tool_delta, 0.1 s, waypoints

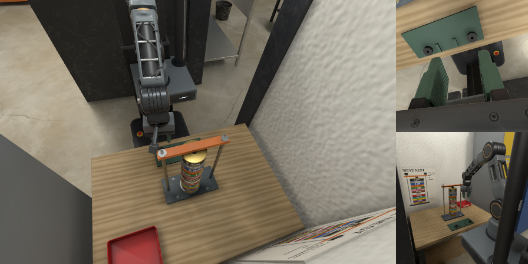R -87 561 360, 0 100 0, -99 0 -16, 39. Base. Camera 807, 6 82 57, 100 -8 0

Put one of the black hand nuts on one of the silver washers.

R486502530500500490500 B499500500
